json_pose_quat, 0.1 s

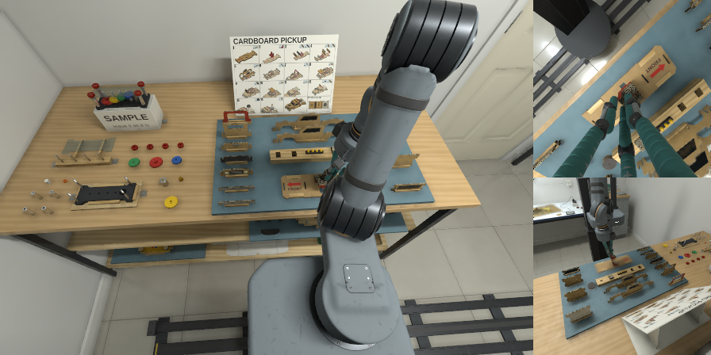R 435 -75 100, 0 14 -99, 0 99 14, 16. Base. Camera 10 164 775, 54 -3 -84, -6 -100 0
{"arm": {"position": [0.435, -0.075, 0.100], "rotation": [0.000, -0.001, 0.998, 0.070], "gripper": 0.016}, "base": [0.000, 0.000, 0.000]}

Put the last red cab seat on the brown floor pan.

{"arm": {"position": [0.434, -0.076, 0.086], "rotation": [0.000, -0.001, 0.998, 0.067], "gripper": 0.013}}
